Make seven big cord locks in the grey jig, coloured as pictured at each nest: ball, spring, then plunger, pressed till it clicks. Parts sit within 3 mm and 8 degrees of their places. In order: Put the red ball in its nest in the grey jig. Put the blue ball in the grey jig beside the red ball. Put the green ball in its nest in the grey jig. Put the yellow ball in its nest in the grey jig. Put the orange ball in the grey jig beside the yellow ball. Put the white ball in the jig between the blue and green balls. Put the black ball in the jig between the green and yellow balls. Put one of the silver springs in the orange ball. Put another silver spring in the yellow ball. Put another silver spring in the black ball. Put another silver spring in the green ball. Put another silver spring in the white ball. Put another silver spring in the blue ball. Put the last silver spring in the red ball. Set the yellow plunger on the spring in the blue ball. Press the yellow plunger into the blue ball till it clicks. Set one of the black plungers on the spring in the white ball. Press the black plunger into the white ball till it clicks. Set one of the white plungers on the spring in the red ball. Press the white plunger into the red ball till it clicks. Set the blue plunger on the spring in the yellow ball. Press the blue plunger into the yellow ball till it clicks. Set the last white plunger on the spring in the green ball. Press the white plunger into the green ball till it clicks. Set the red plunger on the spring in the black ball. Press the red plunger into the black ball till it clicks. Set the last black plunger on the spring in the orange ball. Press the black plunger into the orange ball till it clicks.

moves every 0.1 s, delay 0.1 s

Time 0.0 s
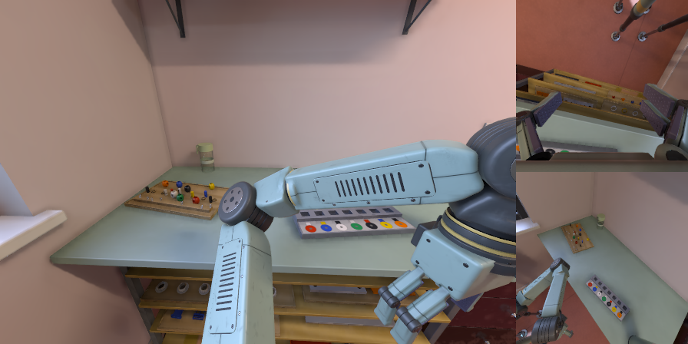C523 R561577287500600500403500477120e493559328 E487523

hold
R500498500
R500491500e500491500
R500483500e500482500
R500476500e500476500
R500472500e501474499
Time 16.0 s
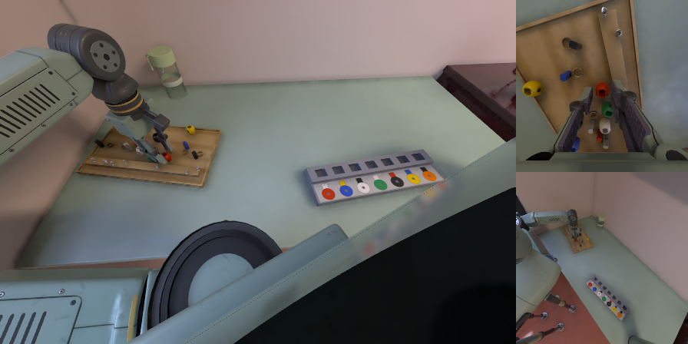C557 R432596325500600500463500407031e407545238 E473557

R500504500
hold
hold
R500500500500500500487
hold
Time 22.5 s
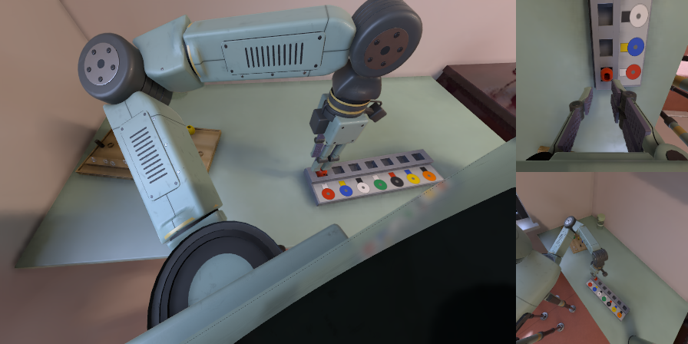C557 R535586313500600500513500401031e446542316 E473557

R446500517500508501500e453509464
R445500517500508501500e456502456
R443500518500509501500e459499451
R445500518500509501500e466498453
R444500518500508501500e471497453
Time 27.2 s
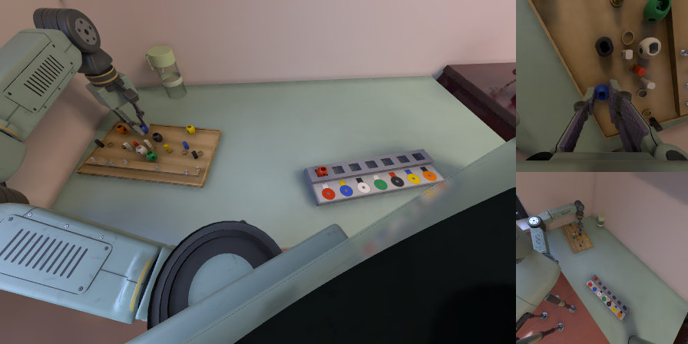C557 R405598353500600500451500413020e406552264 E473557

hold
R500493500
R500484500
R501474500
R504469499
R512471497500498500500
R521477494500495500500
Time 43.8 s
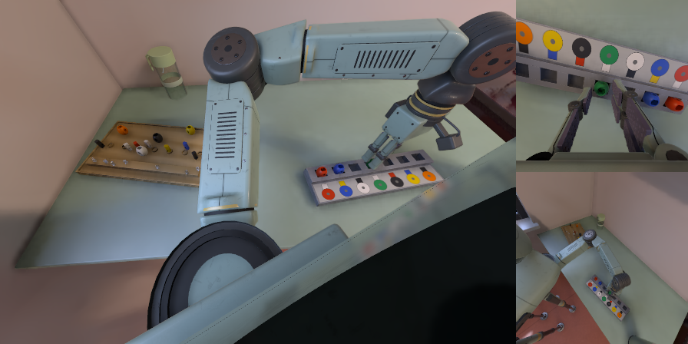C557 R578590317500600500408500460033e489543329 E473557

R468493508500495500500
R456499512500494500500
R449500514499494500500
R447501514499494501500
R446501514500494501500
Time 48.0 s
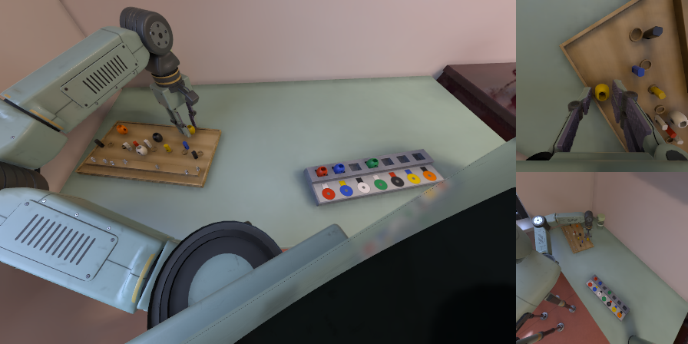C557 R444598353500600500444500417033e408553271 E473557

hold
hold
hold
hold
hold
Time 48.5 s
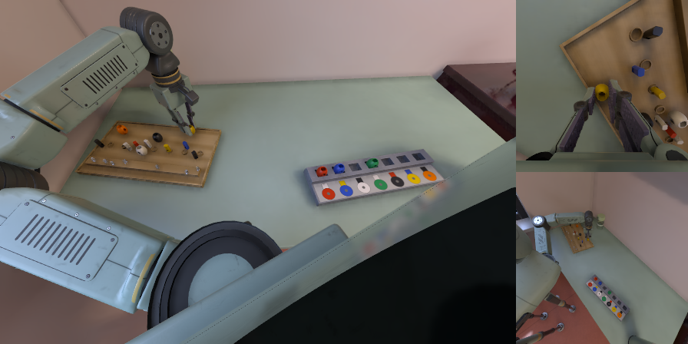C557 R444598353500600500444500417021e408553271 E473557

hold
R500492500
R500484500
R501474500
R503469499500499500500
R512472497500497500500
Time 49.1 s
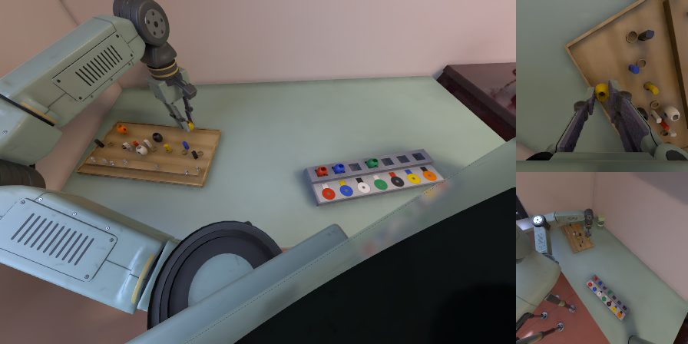C557 R444592353500600500444500417020e409550272 E473557

R523479496500495500500
R536488493500494500500
R546496491500493500500
R554500489500492500500
R556500489500492499500
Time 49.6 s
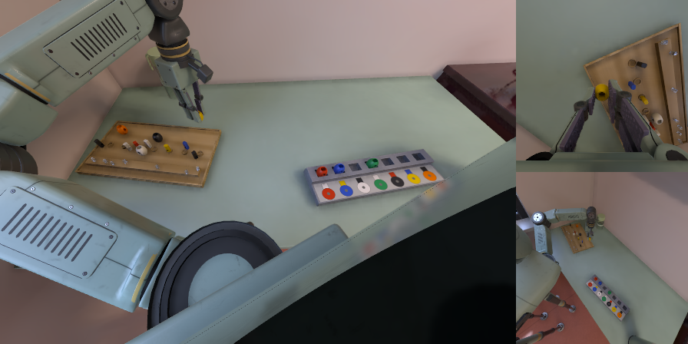C557 R458583350499600500451500413020e413542274 E473557

R557500488500493499500
R555500489499493499500e514497526
R557500489499492499500e516498530
R556501489500492499500e518501532
R557500488500493500500e522500534
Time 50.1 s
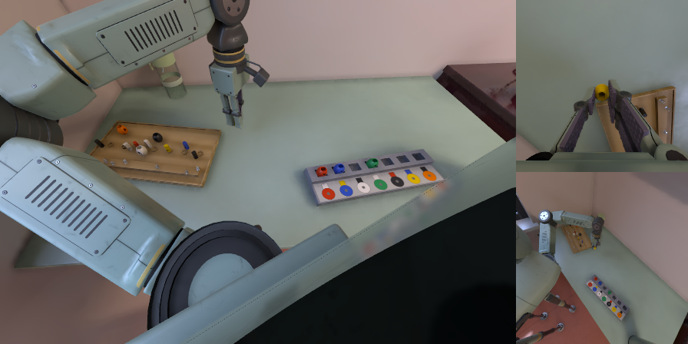C557 R487583344500600500464500407020e421538286 E473557

R557500489500493499500e525505538
R556500489500492499500e529503537
R555501489500492499500e533498533
R557500489500493500500e537501535
R557500489500493499500e541499533
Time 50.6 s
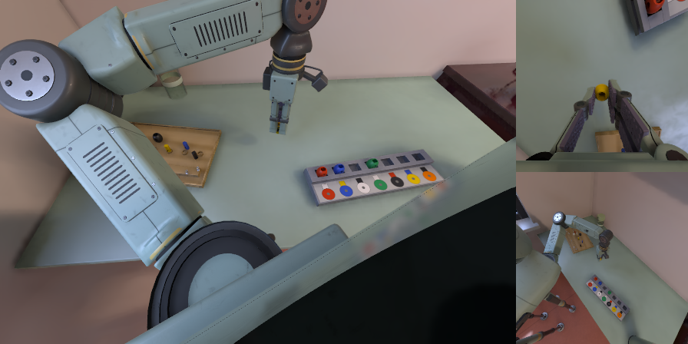C557 R520583338499600500478500402020e439538308 E473557

R556500489500492499500e543502531
R556500489500492499500e546502529
R557500488500493499500e549501525
R557500489501493499500e552506525
R557500489501492500500e554504520
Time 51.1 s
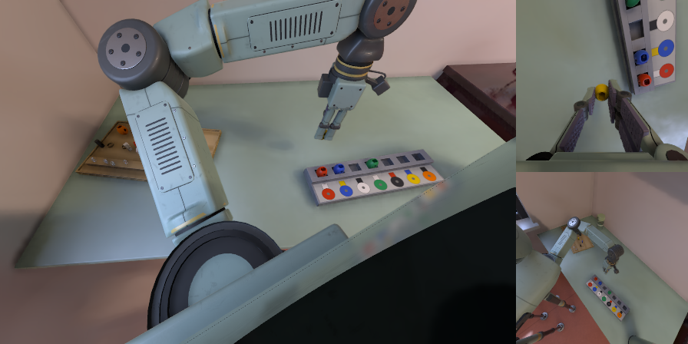C557 R546583333500600499490499401020e458538320 E473557

R557500489500492500500
R557500488500492499500
R557500488501493499500e555506509
R556501489501493499500e556510507
R556503489500492499500e555506501
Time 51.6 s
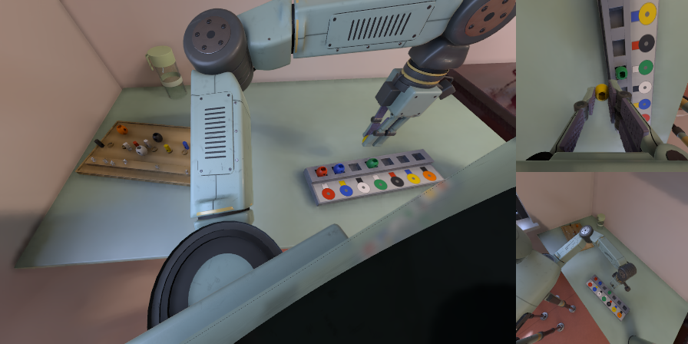C557 R576583327499600500504500400020e487538328 E473557

R550505490500492499500
R544506491501493499500
R531506495501494499500
R519504498500496499500
R508502500500498499500
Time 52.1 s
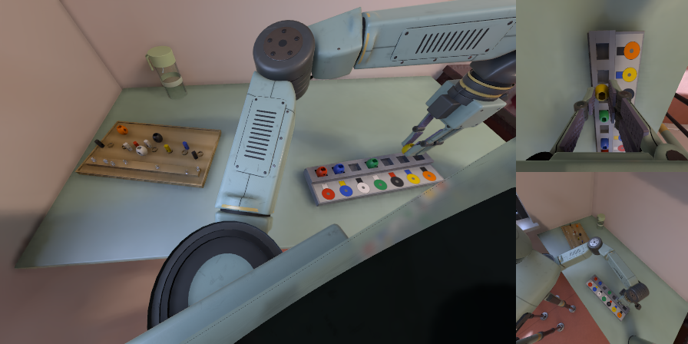C557 R600586322499600500517500401020e511540326 E473557

hold
hold
hold
R501509501
R501517501500499500500
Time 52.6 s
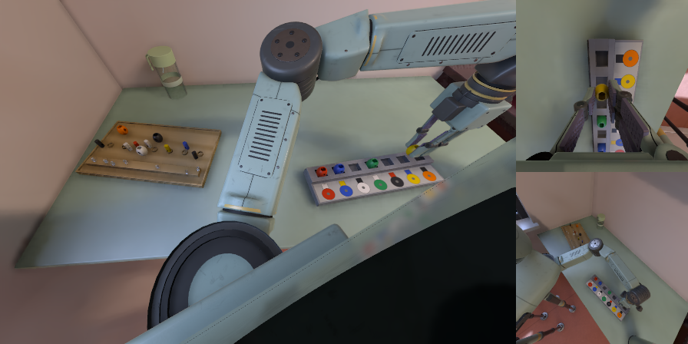C557 R602586322500600500518500402020e513541326 E473557

R501521501
R500516500
R500512500
R500509500
hold
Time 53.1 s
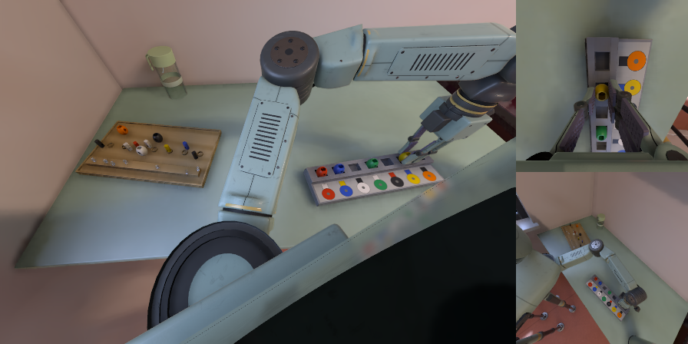C557 R603594322500600500519500402020e513544327 E473557

hold
R500501500500500500510
hold
hold
hold
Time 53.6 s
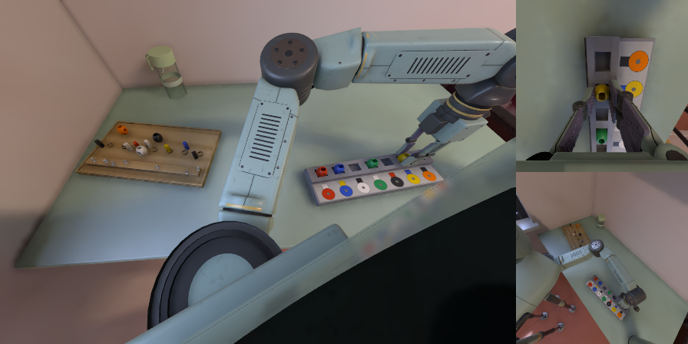C557 R603596322500600500519500402027e513545327 E473557

R500498500
R500492500
R499485500
R496479500500499500500
R490478501500497500500
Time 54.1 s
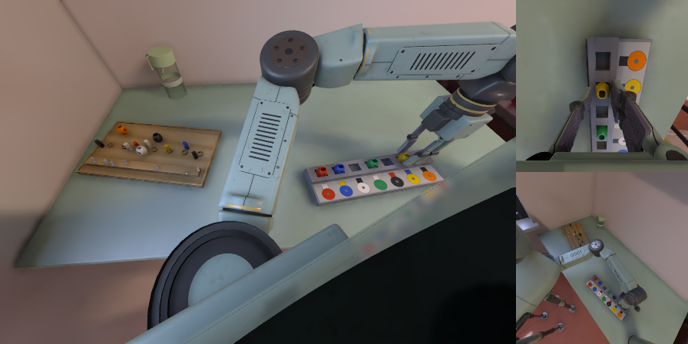C557 R602593322500600500519500402031e513543327 E473557

R479484504500495500500
R466493505500493501500
R454499507500492501500
R446500508499492500500
R442500509499492500500
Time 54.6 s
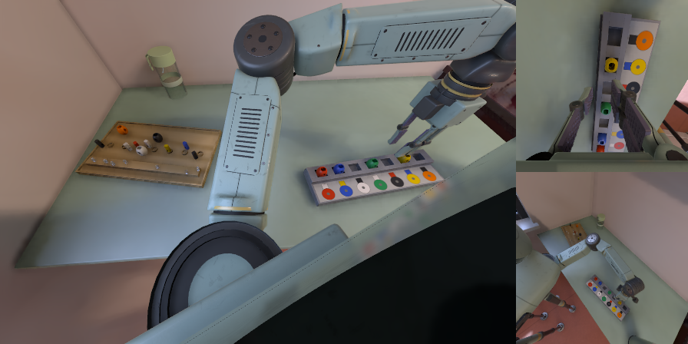C557 R589586324500600501529501404031e500539327 E473557

R443500509500492500500
R442500509500492501500
R442500508499492501500
R441500509499492501500
R443500509499492501500e448509485
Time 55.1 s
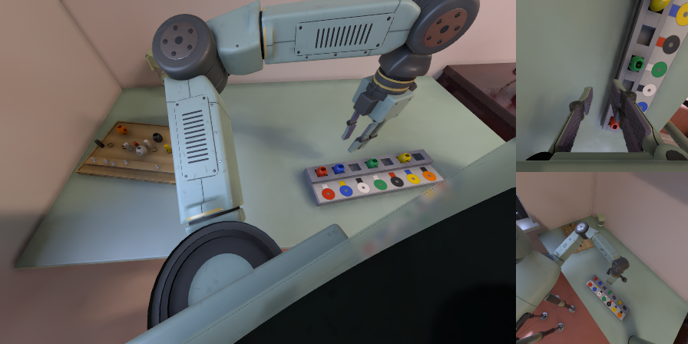C557 R559586328500600501542500409031e469539325 E473557

R442500509500492501500
R443500508500492501500
R442500508500492501500
R442500508499492500500
R441500509499492500500
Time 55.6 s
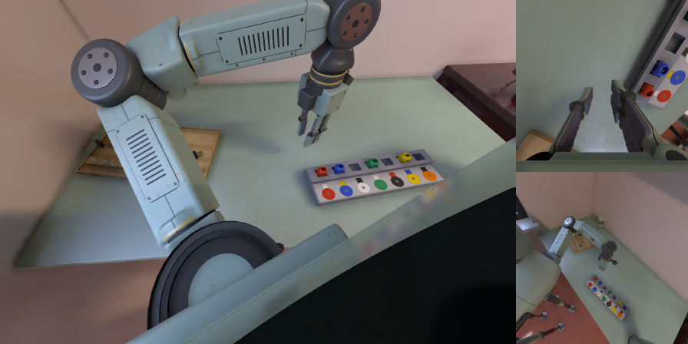C557 R526586333500600501556500417031e437544310 E473557

R443500509500492501500
R443500509500492501500
R442500509500492501500e468499459
R443500509500492501500e472496458
R443500509500492501500
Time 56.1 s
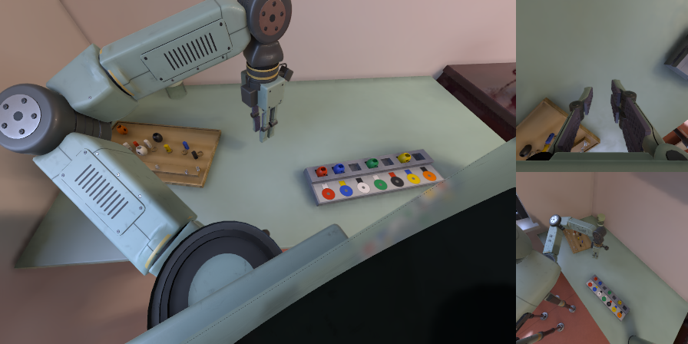C557 R499586337501600500566500425031e422548295 E473557

R442500509500492500500e479500461
R442500509500492500500e484494460
R443500508500492501500e487496465
R444500508500492501500e489504473
R442500509500492501500e490507477
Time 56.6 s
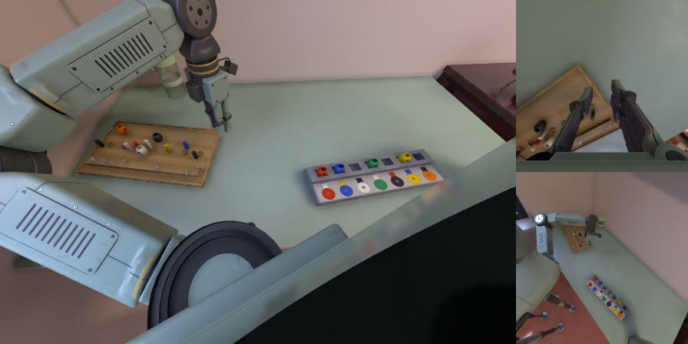C557 R469586341501600500577500436031e411547275 E473557

R442500509500492501500e494497476
R442500509500492501500e497490477
R443500508500492501500e498494482
R444500508500492501500
R443500509501492500500
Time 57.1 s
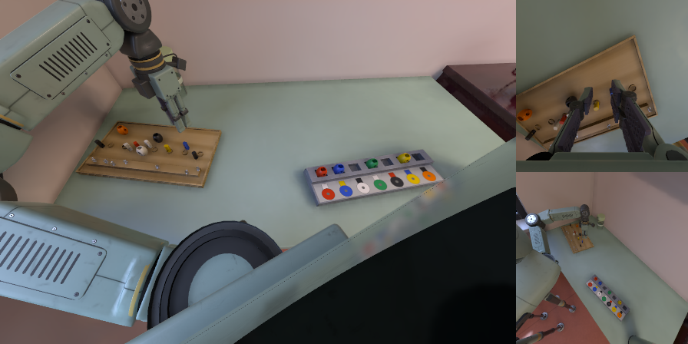C557 R439586345500600500585500447031e408547263 E473557

R442500509501491501500
R444500509500492501500
R444502509500492501500
R445505510500492501500
R447509509500492501500
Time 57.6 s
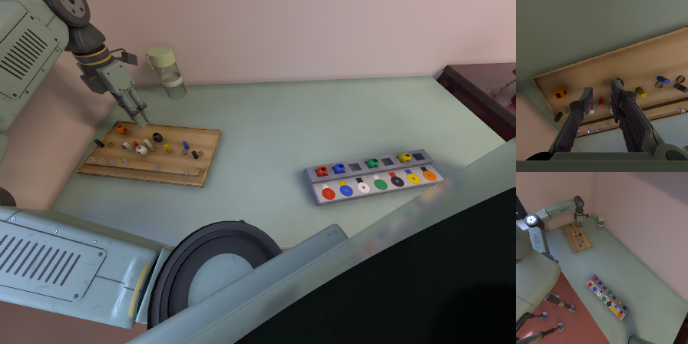C557 R409586350501600500592499461031e407549263 E473557

R457512508501493501500
R469511506501494501500
R482507504500495501500
R492503503
hold
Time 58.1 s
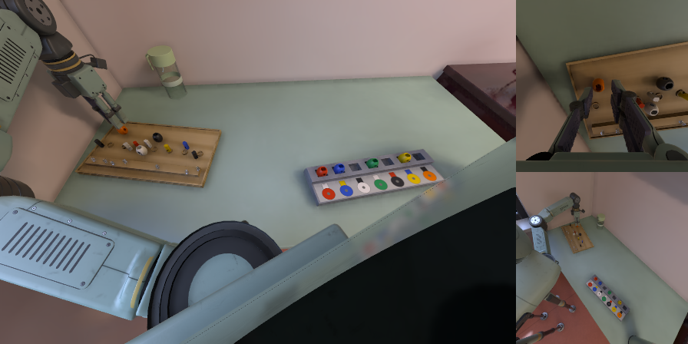C557 R388591352501600500596499472031e407552267 E473557

hold
hold
R500503500501492500500
R499506500501486500500
R499511500500489500500
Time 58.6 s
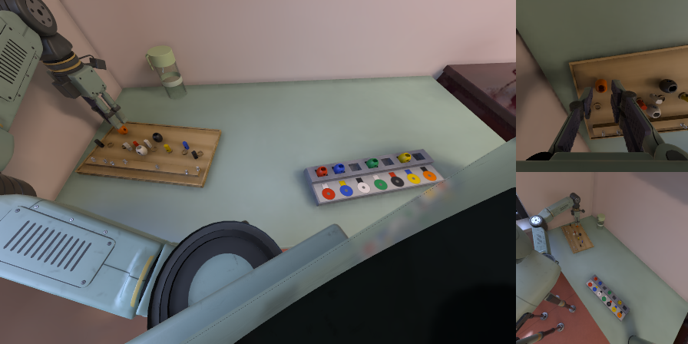C557 R388591353500600500597500477031e407552267 E473557

R500514501
R500514501
R500511500
R500506500
hold
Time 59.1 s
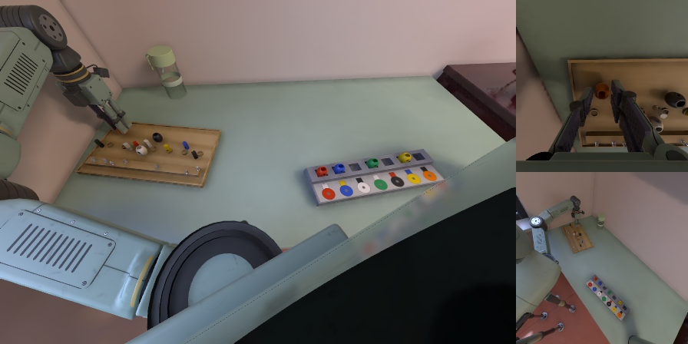C557 R388598353500600500599500486031e406554266 E473557

hold
hold
R500500500500500500486
hold
hold
hold
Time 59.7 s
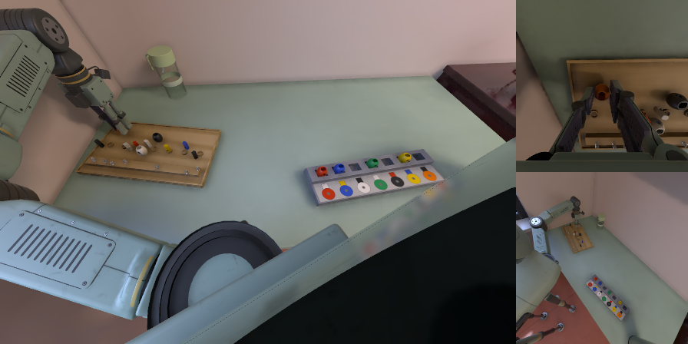C557 R388598353500600500599500486021e406555266 E473557

hold
hold
hold
hold
R500492500
R500484499
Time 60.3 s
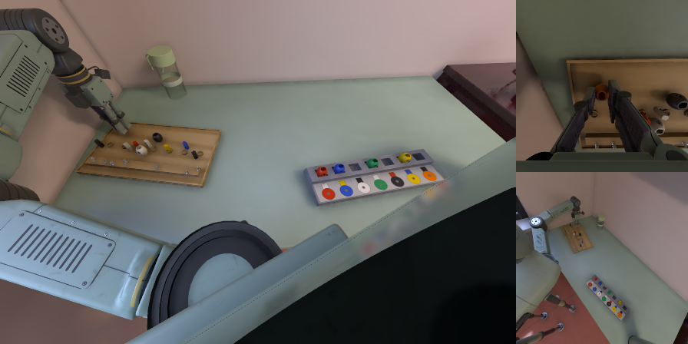C557 R388598353500600500599500486020e406555266 E473557

R501474499
R504469500500501500500
R512470499500504500500
R521478497500506500500
R534488495500507500500
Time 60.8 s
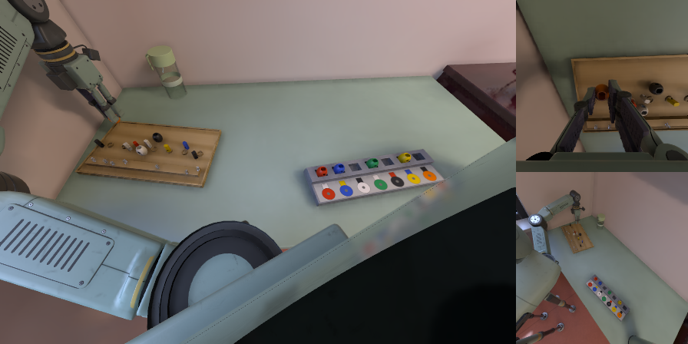C557 R391585353500600500599500483020e408549267 E473557

R546496494500508500500
R553500494500508500500
R555501493499508499500
R557500493499508499500
R557500492499509499500
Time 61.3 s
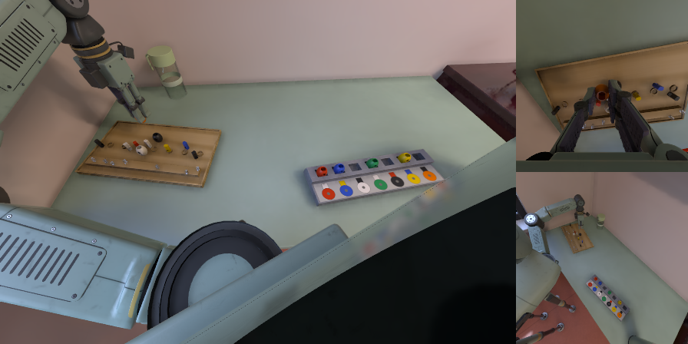C557 R416583349499600500595501469020e408546263 E473557

R557500493500509499500
R557501493500508499500
R556501493500508499500
R556500493499508499500
R557500493500509499500
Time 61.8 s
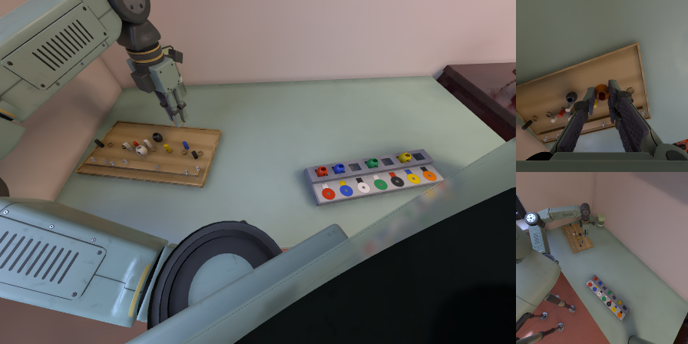C557 R445583346499600500589501455020e410543264 E473557

R558500493500509499500
R557500493500508499500
R556500493500508499500
R558501493500509499500
R556500493499509499500
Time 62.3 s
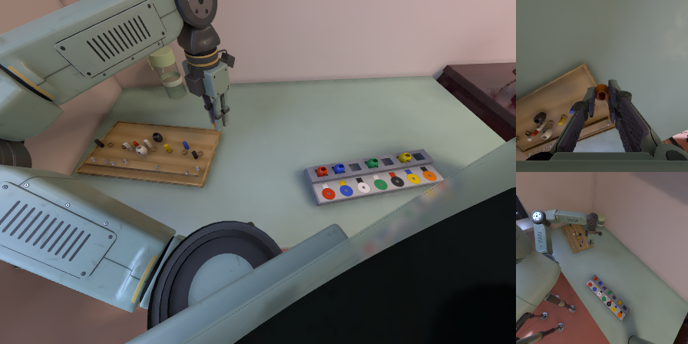C557 R474583342499600501581501442020e415539274 E473557

R556500493499508499500e517502537
R556500493500508500500e519509543
R556500493500508500500
R556500493500509499500
R557500493500509499500e532499538
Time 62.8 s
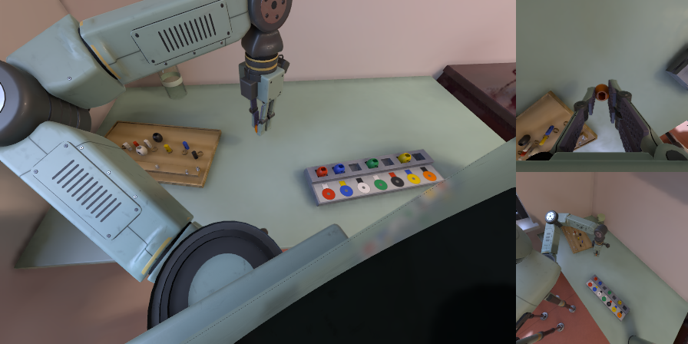C557 R503583338499600500572501430020e425538293 E473557

R557501493500508499500e535507542
R556501493500508499500e538503537
R556500493500508499500e542495530
R555499493500508499500e545501531
R556500493500509500500e549509533
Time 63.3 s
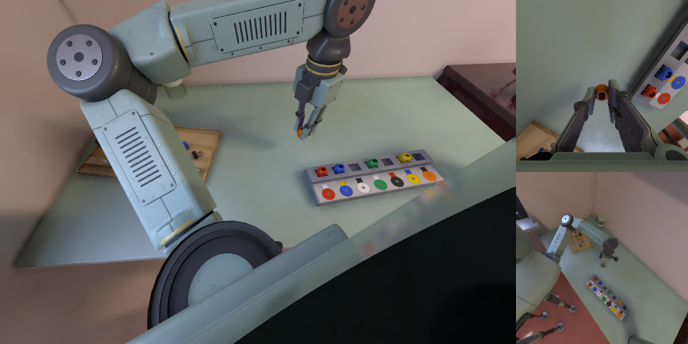C557 R533583335499600500560500420020e444537312 E473557

R556501493500509500500e550506528
R556500493501508499500e551499520
R556499493501508499500
R556500493500508499500
R555500493500508499500
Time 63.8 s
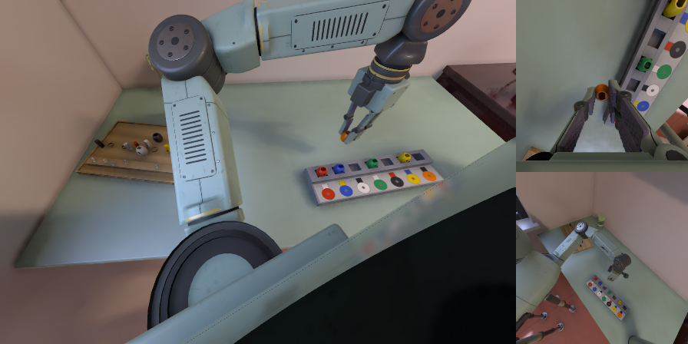C557 R562583331499600500547500412020e471538325 E473557

R556500493501509499500
R555500493501509499500
R556500493500508499500
R557501494500508499500
R554503494501508499500
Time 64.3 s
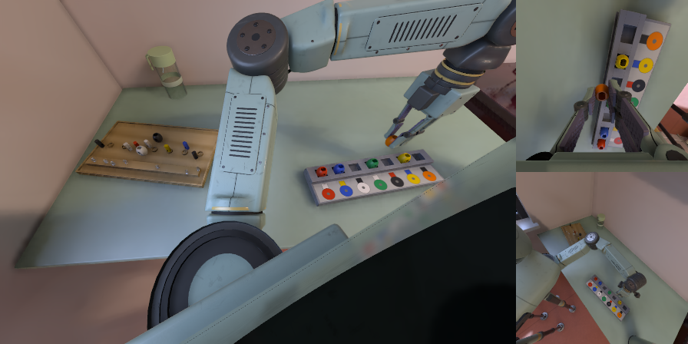C557 R592583327499600499534500406020e500538327 E473557

R549505494501508499500
R543507495501508499500
R531507497500507499500
R519505499500505499500
R508501501
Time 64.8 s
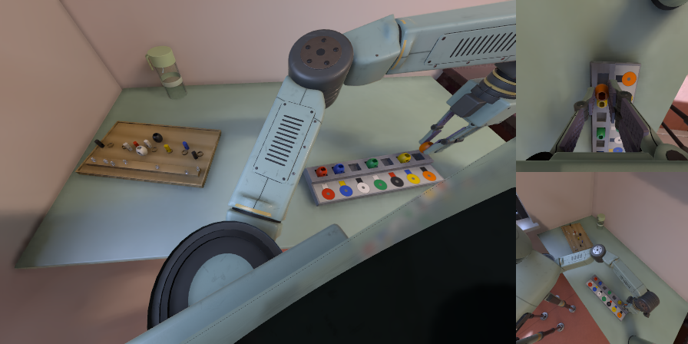C557 R613586324499600500521500402020e524542322 E473557

R502500501500501500500
R500500501
hold
R500502500
R500509500
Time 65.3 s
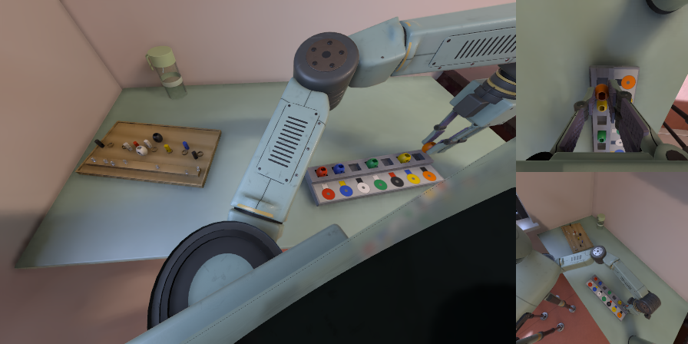C557 R615586324500600500519500402020e526542322 E473557

R500516500
R500519501
R500517501
R500512500
R499508500
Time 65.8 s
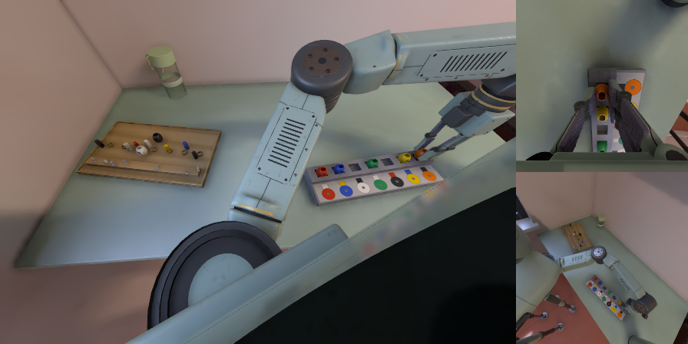C557 R615594324500600500519500402020e526546323 E473557

R499505500
hold
hold
R500501500500500500514
R500500500
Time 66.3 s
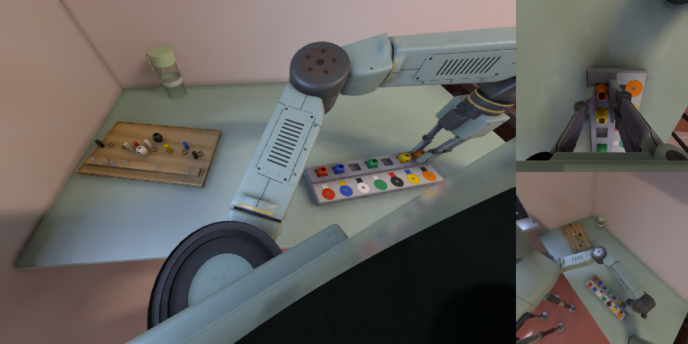C557 R615595324500600500519500402021e525546324 E473557

R500494500
R500486500
R496479500500498500500
R490477500501496500500
R478483501501493500500
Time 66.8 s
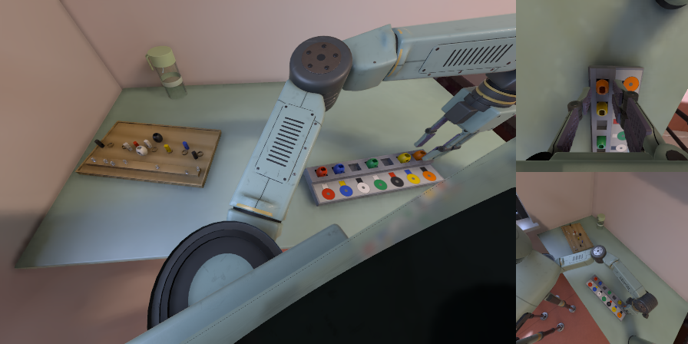C557 R613589324500600500521500402035e525544323 E473557

R466493501500491500500
R454499502499490500500
R447500503499489500500
R443500502500489501500
R441500502500489501500e442497504
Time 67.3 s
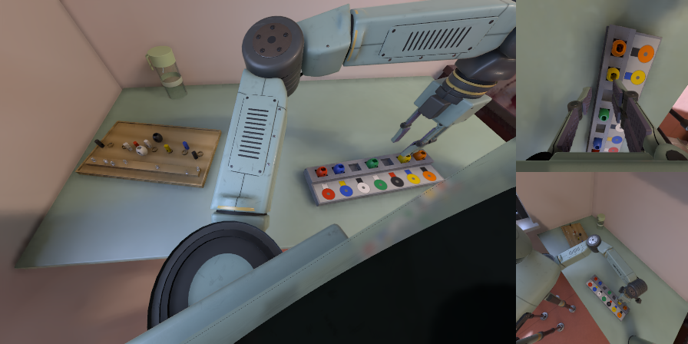C557 R592586325501600501537500407035e506539327 E473557

R442500502499489501500
R442500503499489500500
R442500502499489501500
R441500502499489501500
R442500502500489501500
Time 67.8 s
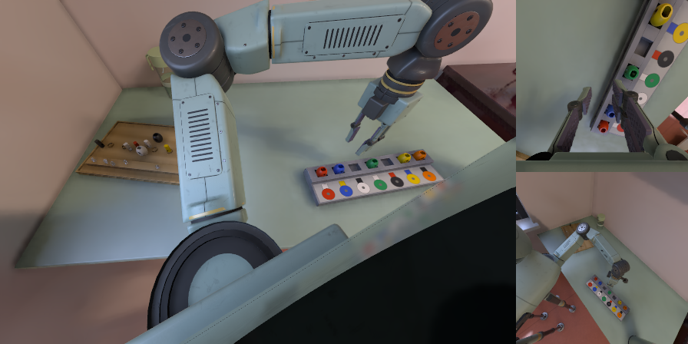C557 R562586326500600501555500416035e475538326 E473557

R441500502500489501500
R441500502499489501500
R442500502499489501500e448510476
R441500502499489500500
R441500503500489500500
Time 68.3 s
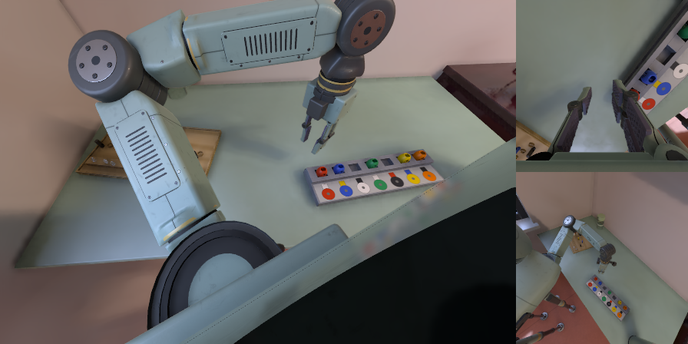C557 R532586327500600501570500429035e447540315 E473557

R441500503500489501500
R443500502499489501500
R443500502499489501500
R441500503500489501500
R442500503500490501500e470501451
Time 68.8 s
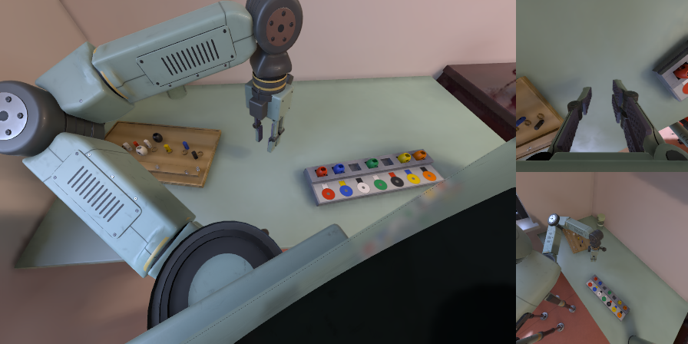C557 R502586328501600500583500444035e423546296 E473557

R441500502500489501500e473499448
R442500502500489501500e478502452
R442500502500489500500e483498450
R443500502499489500500e488496454
R443499502500489501500
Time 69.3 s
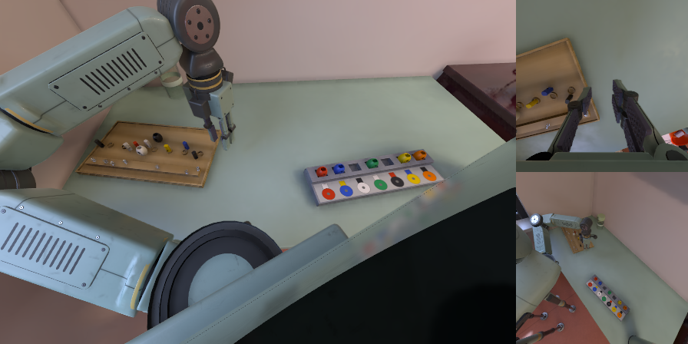C557 R471586329501600500592500461035e409548270 E473557

R443500503500489501500e494498463
R442501503500489501500e498492464
R442499502500490501500e498497470
R443500502500490501500e497504477
R442503502500489500500
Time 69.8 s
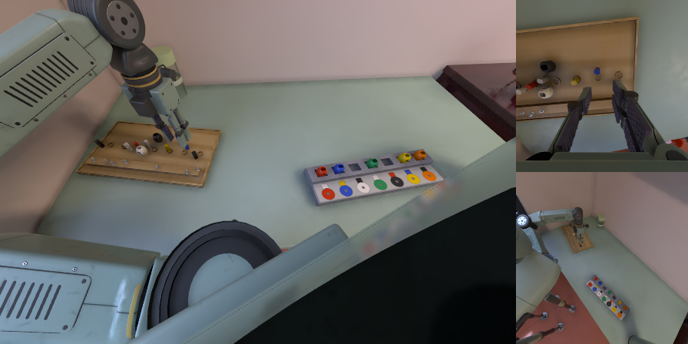C557 R442586330500600500598500480035e406547251 E473557

R442505502500489501500
R447509502500489501500
R455512502501489501500
R469511503501491501500
R481507502500494501500
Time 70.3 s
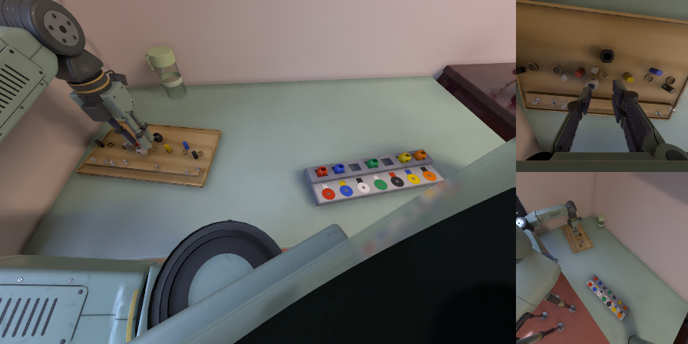C557 R415590330501600500600499499035e405551244 E473557

R492504501500497501500
hold
R500500500
hold
R500500501500500500500
R501505501
